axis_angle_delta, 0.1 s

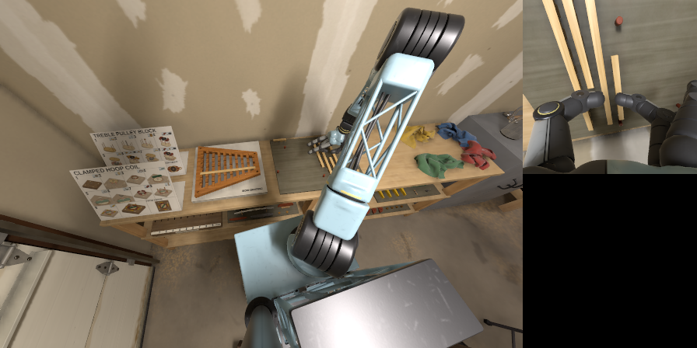R 555 -398 104, 3 11 -99, 32 94 12, 15, tips 0 -20 158, 30 125 157, 0 18 161, -30 125 157. Base. Head -16 57. Camera 7 184 929, 52 -15 -84, -27 -96 0

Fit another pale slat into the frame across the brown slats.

position: -0.7 -5.5 -1.0; rotation: 0.00 -0.02 1.00 6.8; gripper: 1.5; thumb: 0.0 0.0 0.0; index: 0.0 0.0 0.0; middle: 0.0 -0.1 0.0; ring: 0.0 0.0 0.0
